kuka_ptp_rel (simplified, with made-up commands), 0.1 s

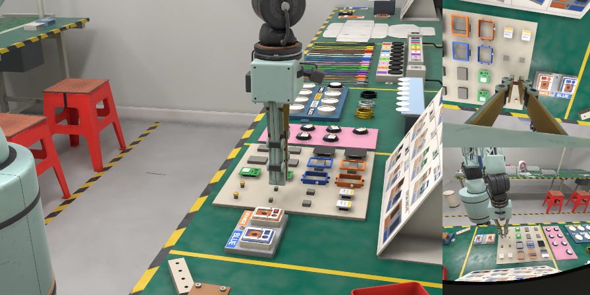R joints 63 35 127 1 17 26, 302 -532 872, 1 0 -100, -100 0 -1, 14. Torso joints 113. Camera -788 -753 1371, 89 28 -37, 28 -96 -4

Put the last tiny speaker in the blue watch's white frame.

PTP_REL {A1 1.95, A2 -0.28, A3 0.78, A4 -0.01, A5 -0.52, A6 -1.95}
GRIP(12.7)
